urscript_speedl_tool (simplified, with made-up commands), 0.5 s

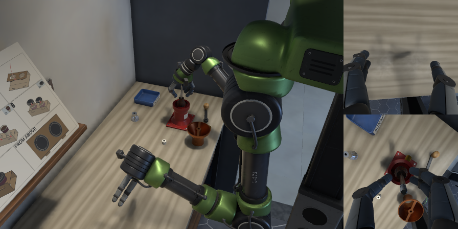R 50 813 1245, -4 96 28, 95 -5 30, 36, tips 0 -27 145, 12 26 146, -12 26 147. L -128 827 718, -33 93 18, 46 -1 89, 126, tips 0 75 145, 12 -74 147, -12 -74 147. Base. Camera 976, 0 60 80, 100 -1 0

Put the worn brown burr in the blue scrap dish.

right: speedl(in_tool([-0.009, -0.002, 0.029, 0.00, 0.00, 0.00]), a=5)
right: rq_move(182)
right: set_thumb([0.000, 0.000, 0.000])
right: set_index([0.000, 0.000, 0.000])
right: set_middle([0.000, 0.000, 0.000])
left: speedl(in_tool([0.000, 0.000, 0.000, 0.00, 0.00, 0.00]), a=5)
left: rq_move(0)
left: set_thumb([0.000, 0.000, 0.000])
left: set_index([0.000, 0.000, 0.000])
left: set_middle([0.000, 0.000, 0.000])
set_base([0.000, 0.000, 0.000])
